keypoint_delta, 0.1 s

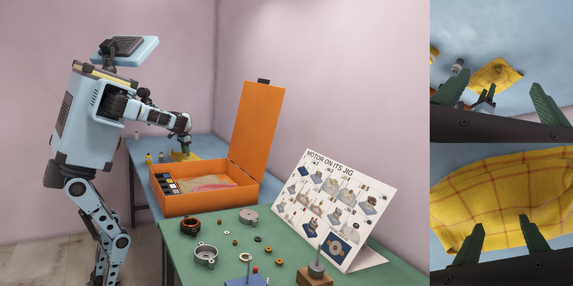R -156 603 1818, 15 98 8, -51 1 86, 53. L -384 447 1966, 37 91 -21, 51 0 86, 90. Base. Camera 642, 1 28 96, 100 -5 0

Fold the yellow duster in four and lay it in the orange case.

R500505500 L500500500500501500500501500 B500500500
